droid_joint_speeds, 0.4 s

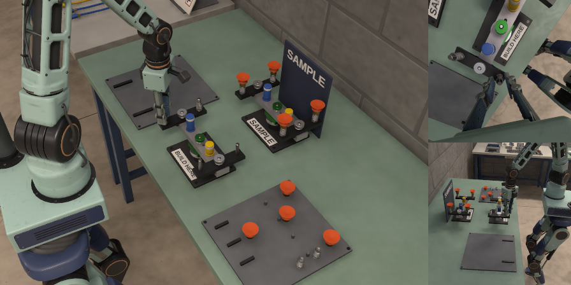R joints -47 18 -20 128 10 36 60, 351 179 978, 0 0 -100, -65 -76 0, 28. Torso joints 416. Base. Camera 32 -833 1935, 30 63 -72, 90 -43 0

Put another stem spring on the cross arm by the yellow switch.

[-0.02, -0.11, -0.04, -0.03, -0.07, 0.13, 0.04, 0.77, 0.000, 0.000, 0.000, 0.000]
